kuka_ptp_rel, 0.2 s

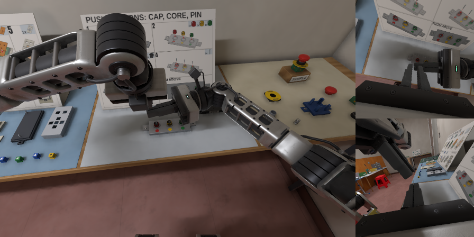R joints 42 16 -50 72 -53 70 -87, 425 74 106, -30 95 -5, 95 30 0, 1. L joints 73 29 -71 123 -123 108 90, 414 84 151, 42 5 -91, 13 -99 0, 14. Torso joints 380. Base. Head 0 50. Camera 117 0 446, 64 0 -77, 0 -100 0

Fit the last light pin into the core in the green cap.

R: PTP_REL {A1 0.03, A2 0.04, A3 0.01, A4 0.11, A5 0.01, A6 -0.03, A7 0.10}
R: GRIP(0.0)
L: PTP_REL {A1 0.91, A2 0.39, A3 -2.57, A4 -1.13, A5 -0.35, A6 -2.58, A7 0.19}
